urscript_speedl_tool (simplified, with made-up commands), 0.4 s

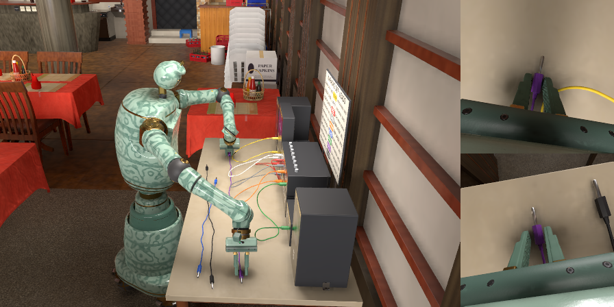R 41 997 1109, 0 86 -50, -100 -2 -4, 24. L -5 998 2094, -2 86 51, 100 0 5, 20. Base. Camera 1013, 0 43 90, 100 0 0

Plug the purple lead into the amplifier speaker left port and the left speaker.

right: speedl(in_tool([0.000, 0.000, 0.000, 0.00, 0.00, 0.00]), a=5)
right: rq_move(255)
left: speedl(in_tool([0.002, -0.001, -0.001, 0.00, -0.01, 0.00]), a=5)
left: rq_move(254)
set_base([0.000, 0.000, 0.000])
